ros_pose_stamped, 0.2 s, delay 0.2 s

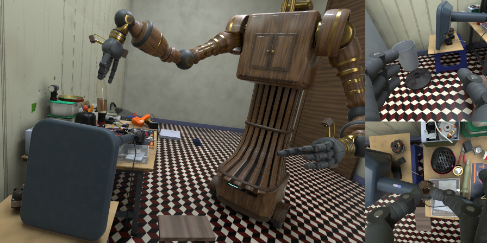R 751 -431 693, 29 -9 -95, -67 -73 -14, 8, tips 0 -13 144, 23 79 144, 0 13 145, -23 79 144. L 546 257 565, 77 -61 -20, -64 -72 -28, 84, tips 0 56 146, 23 -46 147, 0 -46 147, -23 -46 147. Camera 1212 332 731, -79 -58 -20, -61 78 15
right_pose: {position: {x: 0.7510, y: -0.4311, z: 0.6932}, orientation: {x: -0.918, y: 0.366, z: -0.155, w: 0.014}}
right_gripper: {position: 0.0082}
right_thumb: {thumb_x: 0.0000, thumb_y: -0.0133, thumb_z: 0.1436}
right_index: {index_x: 0.0230, index_y: 0.0788, index_z: 0.1444}
right_middle: {middle_x: 0.0000, middle_y: 0.0125, middle_z: 0.1454}
right_ring: {ring_x: -0.0230, ring_y: 0.0788, ring_z: 0.1444}
left_pose: {position: {x: 0.5460, y: 0.2573, z: 0.5646}, orientation: {x: 0.687, y: -0.357, z: 0.622, w: 0.118}}
left_gripper: {position: 0.0843}
left_thumb: {thumb_x: 0.0000, thumb_y: 0.0560, thumb_z: 0.1457}
left_index: {index_x: 0.0230, index_y: -0.0460, index_z: 0.1469}
left_middle: {middle_x: 0.0000, middle_y: -0.0460, middle_z: 0.1469}
left_ring: {ring_x: -0.0230, ring_y: -0.0460, ring_z: 0.1469}

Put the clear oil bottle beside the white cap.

right_pose: {position: {x: 0.7106, y: -0.3514, z: 0.6240}, orientation: {x: -0.960, y: 0.199, z: -0.162, w: 0.108}}
right_gripper: {position: 0.0000}
right_thumb: {thumb_x: 0.0000, thumb_y: 0.0116, thumb_z: 0.1298}
right_index: {index_x: 0.0230, index_y: 0.0785, index_z: 0.1445}
right_middle: {middle_x: 0.0000, middle_y: -0.0256, middle_z: 0.1204}
right_ring: {ring_x: -0.0230, ring_y: 0.0785, ring_z: 0.1445}
left_pose: {position: {x: 0.5250, y: 0.2104, z: 0.5344}, orientation: {x: 0.770, y: -0.208, z: 0.515, w: 0.314}}
left_gripper: {position: 0.0627}
left_thumb: {thumb_x: 0.0000, thumb_y: 0.0410, thumb_z: 0.1452}
left_index: {index_x: 0.0230, index_y: -0.0387, index_z: 0.1469}
left_middle: {middle_x: 0.0000, middle_y: -0.0387, middle_z: 0.1469}
left_ring: {ring_x: -0.0230, ring_y: -0.0387, ring_z: 0.1469}
